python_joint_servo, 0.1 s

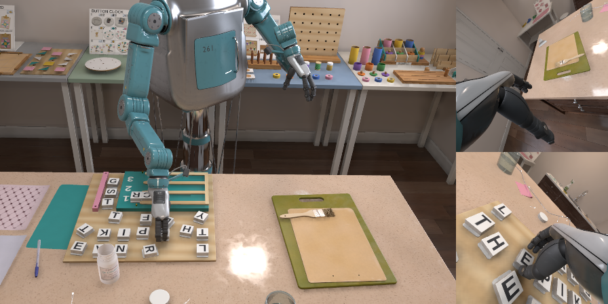R joints 6 19 12 79 0 -55 29, 433 -479 34, 0 0 -100, 78 -63 0, 42, tips 15 19 124, 21 75 125, 4 76 125. L joints 24 31 -31 141 19 -111 46, 368 180 290, 0 0 -100, -100 0 0, 96, tips 15 12 123, 21 -106 124, 4 -106 125. Torso joints 552. Base. Camera 1261 -1027 960, -60 59 -54, 67 74 5
right.servo_j([0.099, 0.331, 0.218, 1.380, 0.003, -0.962, 0.509])
right.gripper.move(0.042)
right.move_thumb(0.015, 0.019, 0.124)
right.move_index(0.021, 0.075, 0.125)
right.move_middle(0.004, 0.076, 0.125)
left.servo_j([0.423, 0.540, -0.533, 2.454, 0.340, -1.935, 0.806])
left.gripper.move(0.096)
left.move_thumb(0.015, 0.012, 0.123)
left.move_index(0.021, -0.106, 0.124)
left.move_middle(0.004, -0.106, 0.125)
torso.move(0.552)
base.move(0.000, 0.000, 0.000)

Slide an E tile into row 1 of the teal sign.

right.servo_j([0.102, 0.326, 0.215, 1.347, -0.005, -0.930, 0.513])
right.gripper.move(0.038)
right.move_thumb(0.015, 0.020, 0.124)
right.move_index(0.021, 0.074, 0.125)
right.move_middle(0.004, 0.075, 0.125)
